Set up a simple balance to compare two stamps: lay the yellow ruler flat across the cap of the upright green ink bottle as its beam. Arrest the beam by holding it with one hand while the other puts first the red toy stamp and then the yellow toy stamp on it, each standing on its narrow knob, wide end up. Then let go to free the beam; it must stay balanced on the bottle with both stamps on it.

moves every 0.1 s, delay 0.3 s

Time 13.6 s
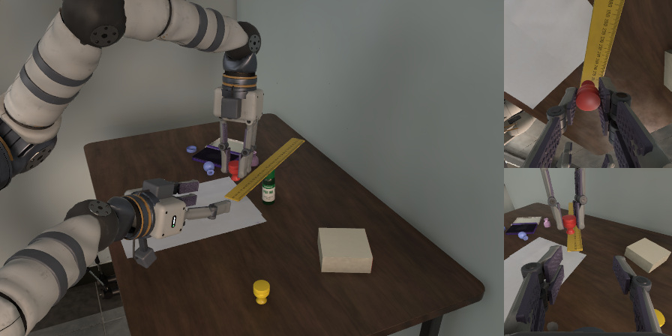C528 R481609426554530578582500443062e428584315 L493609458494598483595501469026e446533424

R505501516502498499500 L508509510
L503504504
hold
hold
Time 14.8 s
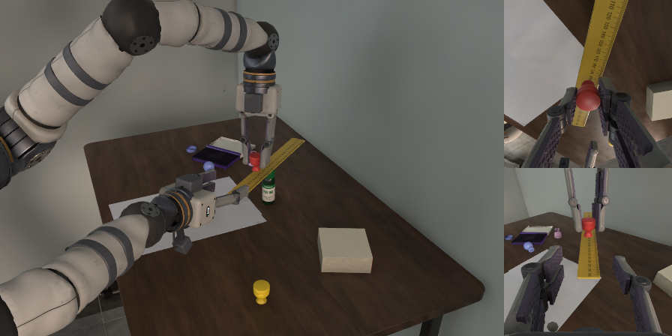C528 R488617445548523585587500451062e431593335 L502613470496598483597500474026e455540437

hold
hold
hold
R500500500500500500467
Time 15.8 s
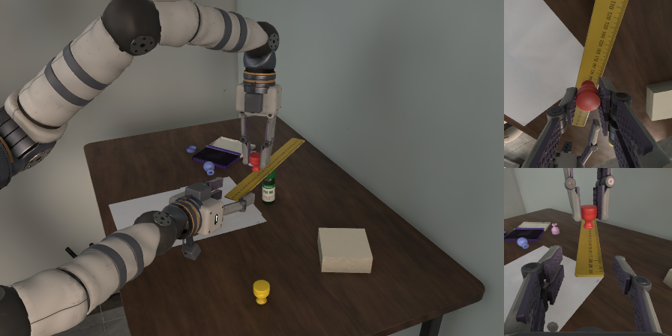C528 R490623449548523585587500451058e430598342 L502613470496598483597500474026e455540437

hold
R500500500500500500494
hold
hold
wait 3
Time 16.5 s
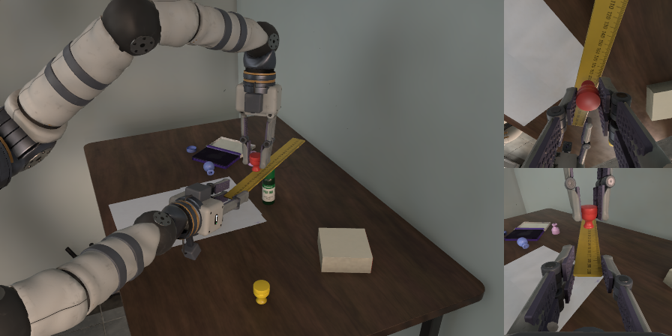C528 R490623449548523585587500451033e430598342 L502613470496598483597500474026e455540437

L500505500
L500509500
L500510500
L500507500
hold
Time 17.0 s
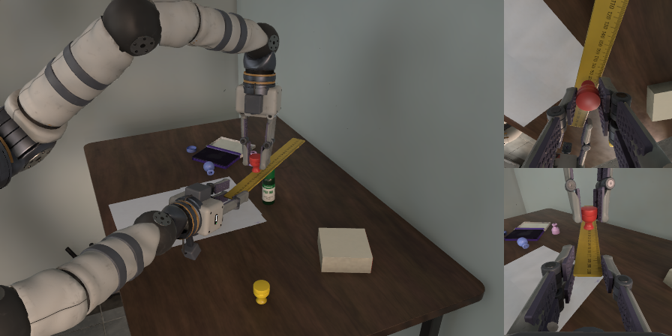C528 R490623449548523585587500451033e430598342 L502614470496598483597500474026e455540437

L500501500
hold
hold
L500500500500500500526
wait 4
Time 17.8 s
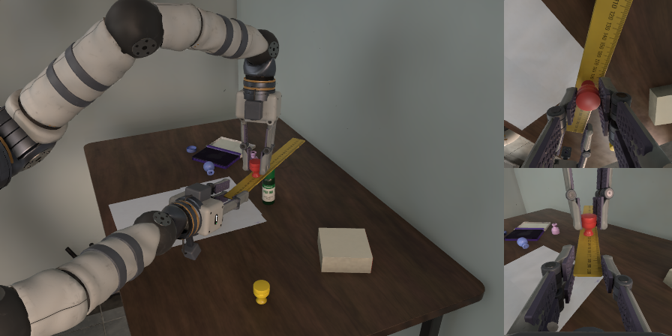C528 R490623449548523585587500451033e430598342 L502616470496598483597500474026e456541437

hold
hold
hold
L500493500
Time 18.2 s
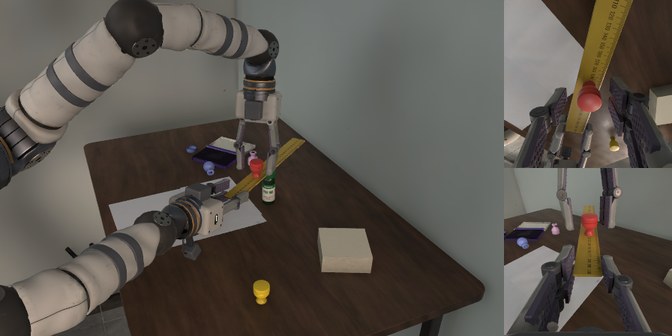C528 R490623449548523585587500451033e430598342 L502616470496598483597500474052e456541437

L500479499
L503471490
L508471474500502500500e494495484
L512481458500504500500e497499476
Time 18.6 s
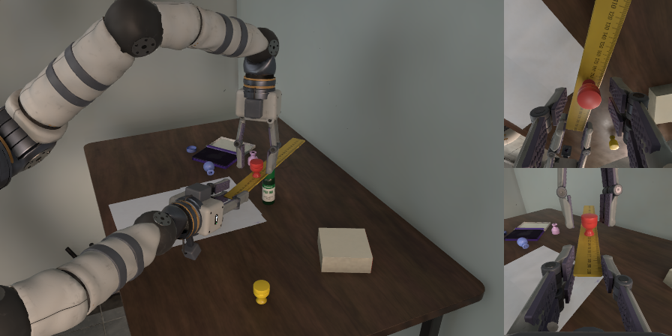C528 R490623449548523585587500451033e430598342 L502614470496598483597500474052e455540437

L514495449499505501500e500504473
L515505446498506501500e502507475
L515509445497507501500e503510477
L512511445497507501500
